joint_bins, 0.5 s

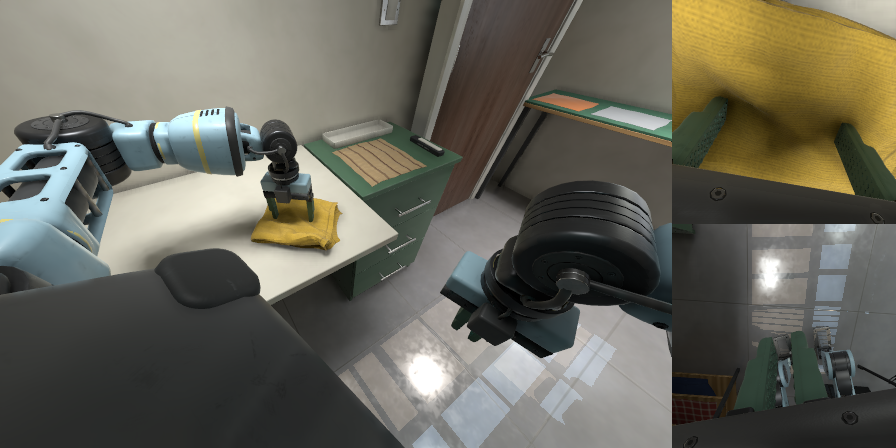R joints 135 16 -95 111 -84 84 -86, 424 -4 101, 8 1 -100, 0 -100 -1, 14. L joints 126 78 -100 107 -91 82 64, 459 445 21, 1 -1 -100, 56 -83 2, 90. Torso joints 315. Base. Head 42 45. Camera 203 54 438, 52 47 -71, 67 -74 0

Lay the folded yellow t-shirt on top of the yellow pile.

128 128 128 128 128 128 128 32 125 114 131 129 129 129 105 209 128 128 128 128 128 128
